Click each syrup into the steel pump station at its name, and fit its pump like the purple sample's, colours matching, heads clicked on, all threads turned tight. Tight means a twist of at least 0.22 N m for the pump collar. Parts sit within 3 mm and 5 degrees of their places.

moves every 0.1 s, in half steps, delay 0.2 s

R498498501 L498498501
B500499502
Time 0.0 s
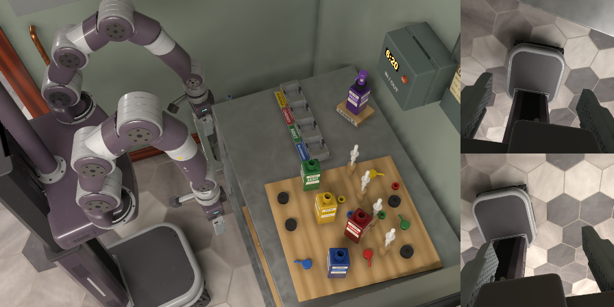C557 R463818403499600500541500409094e439695401 L455818489501600500542499409094e414704487

B501498509
B503496518
B505494528
B507492537
B508490545
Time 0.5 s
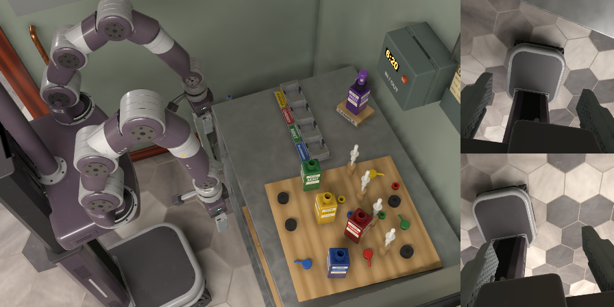C557 R466818407499600500546500411094e442695404 L454818492501600500546499411094e413705488

B510489553
B511487561
B512486568
B513485573
B514484577
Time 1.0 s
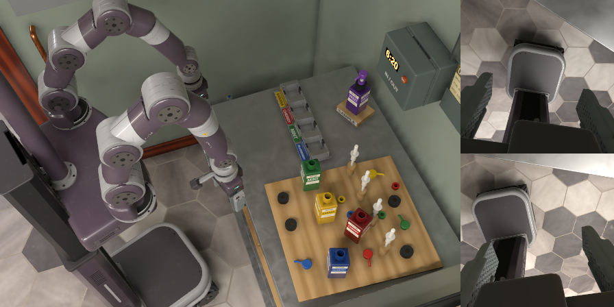C557 R477818425499600500562500422094e454695417 L448818505501600500563499422094e409705494

B514483580
B515482584
B515482584
B516482585
B516483585
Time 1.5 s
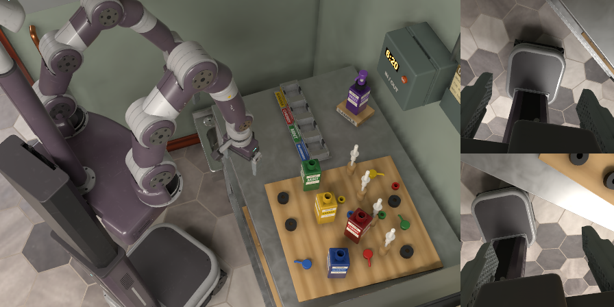C557 R486818453499600500582501443094e467695439 L436818522501600500583499444094e401705500

B516483585
B514483581
R496498498 B514483578
B513484573
L498498497 B512486567
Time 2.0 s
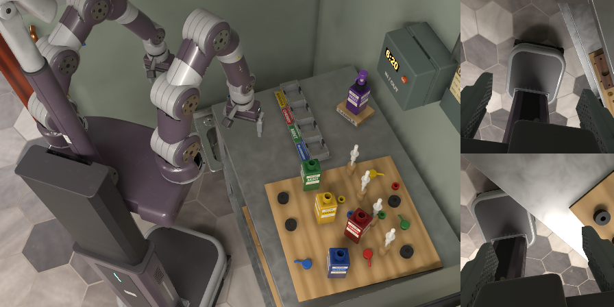C557 R487818484499600499595500470094e472695464 L418818535501600500596499470094e392704503

B510488559
B509489553
B508490544
B507492536
B505494527
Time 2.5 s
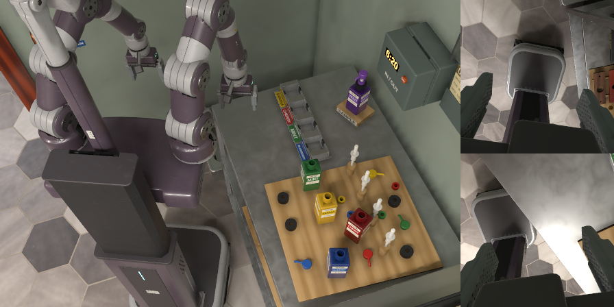C557 R482818505499600499600500490094e471695483 L404818540501600500600499491094e385704504

B503496518
B501498509
hold
hold
hold
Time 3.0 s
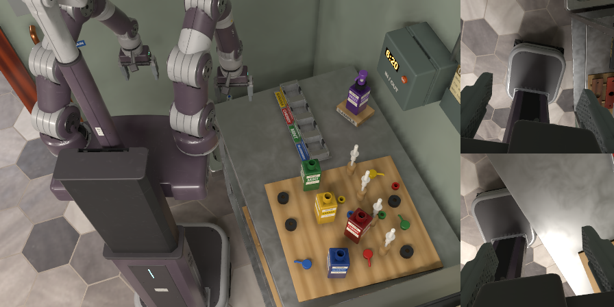C557 R480818510499600499600501496094e471695488 L400818541501600500600499497094e383704504

hold
R509502488500506500478
R521504472500512500500
R539508447500522500500
R553510429500532500500
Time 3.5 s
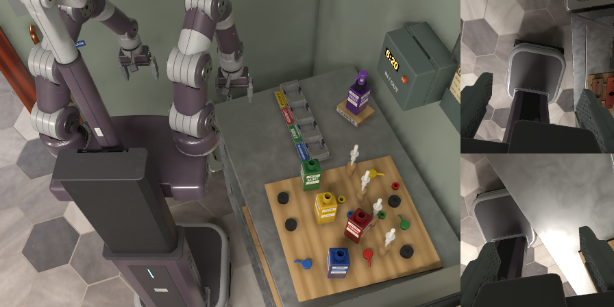C557 R482818508499600499600501492072e472695487 L400818541501600500600499497094e383704504

R564512419500538500500
R567514412499540498500
R568516411499542498500
R568516411499542498500
R567514409499540498500
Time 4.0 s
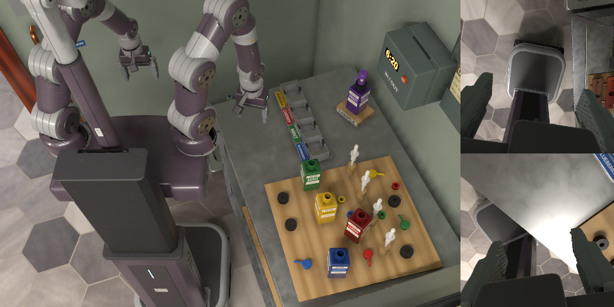C557 R498822488498600500592501460072e486697477 L400818541501600500600499497094e383704504

R567514409499540498500
R567514409498540497500
R569516408498542497500
R567516409499542498500
R569514408499540498500
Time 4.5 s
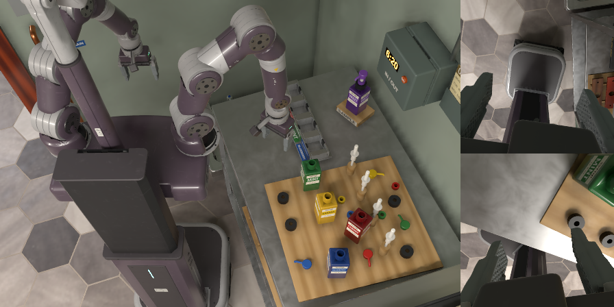C557 R516827467499600501572501430072e501701462 L400818541501600500600499497094e383705504

R567514409497540499500
R567516409497542499500
R567516412497542499500
R567514412499540498500
R566514415499538498500
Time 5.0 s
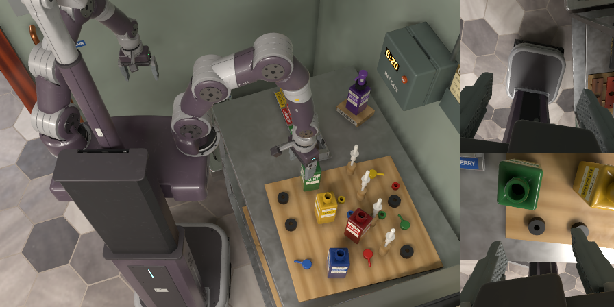C557 R534831445498600501542502409072e510708446 L400818541501600500600499497094e383704504

R560514421497536499500
R546510440497528499500
R529504462498518497500
R514500480498508497500
hold
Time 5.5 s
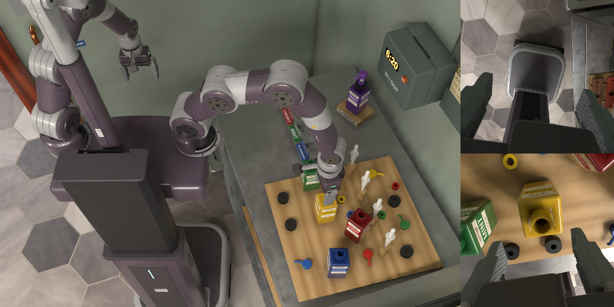C557 R547835428499600501516501401072e516715435 L400818541500600500600500497094e383704504

hold
R498498501500500500500
hold
hold
hold
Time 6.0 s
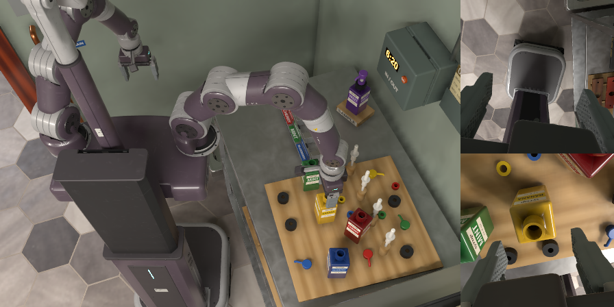C557 R548835427499600501515501401072e516715435 L400818541500600500600500497094e383704504

hold
hold
R497496499
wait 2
R497498499
hold
R498502501
R502508503
R503518505
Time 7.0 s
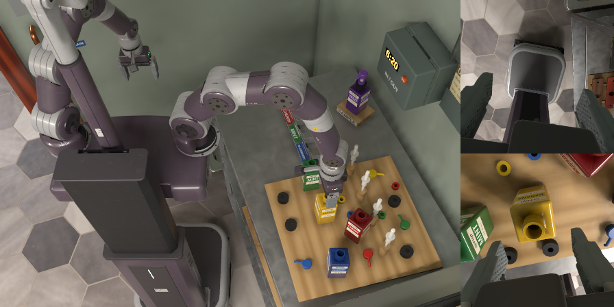C557 R548835427500600501515501401072e516715435 L400818541500600500600500497094e383704504

R504528502
R501536502
R501540502
R498540501
R497540499
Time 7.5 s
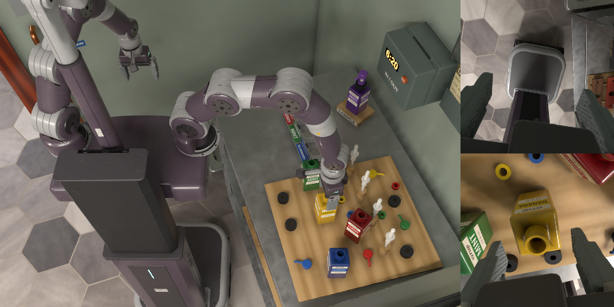C557 R549842428499600501515501401072e520722434 L400818541501600500600500497094e383704504

R499534498
R498524501
R498514501
hold
hold
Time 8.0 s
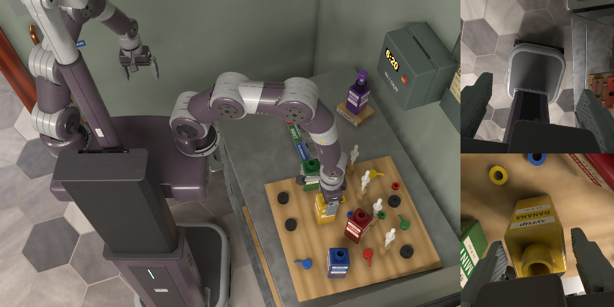C557 R549851429499600501515501401072e523728434 L400818541500600500600500497094e383704504

hold
R497498499500500500473
hold
hold
hold
R498490501
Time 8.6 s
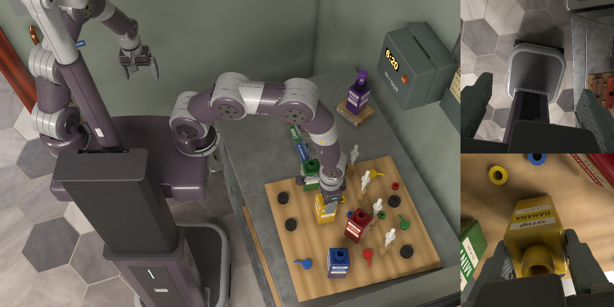C557 R549851429499600501515501401054e523729434 L400818541500600500600500497094e383704504

R498478501
R498452508
R497424518500498500500
R495400531
R493392539
